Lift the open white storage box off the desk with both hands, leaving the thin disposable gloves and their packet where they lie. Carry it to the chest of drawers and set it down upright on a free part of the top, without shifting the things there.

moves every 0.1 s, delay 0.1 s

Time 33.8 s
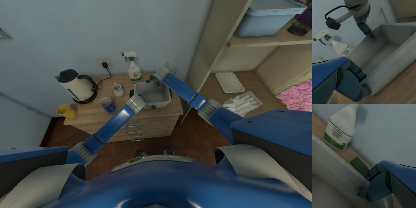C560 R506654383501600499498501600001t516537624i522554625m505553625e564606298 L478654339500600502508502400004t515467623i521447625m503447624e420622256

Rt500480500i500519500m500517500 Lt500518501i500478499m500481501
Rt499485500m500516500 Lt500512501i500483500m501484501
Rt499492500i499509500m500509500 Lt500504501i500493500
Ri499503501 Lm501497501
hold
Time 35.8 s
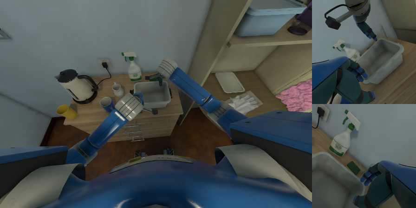C560 R508624361500600501498499600038t515520624i521573626m505573625e575606296 L480625317500600501508501400038t515479624i521426625m504426625e420622257

L501498494
hold
L500499499
hold
hold
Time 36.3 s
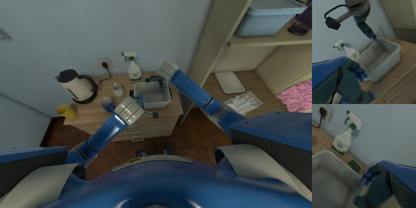C560 R508624358501600500498500600038t515520624i521573626m505573625e576607294 L480624313500600501508501400038t515479624i521426625m504426625e421622256

hold
R499499499
L500500499
hold
hold
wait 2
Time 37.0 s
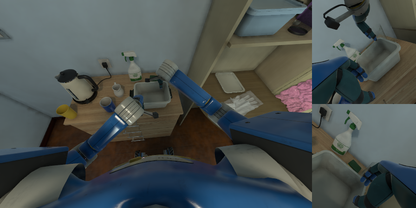C560 R508624358501600500498500600038t515520624i521573626m505573625e575607294 L480625313500600501508501400038t515479624i521426625m504426625e421622255

hold
hold
hold
hold
hold
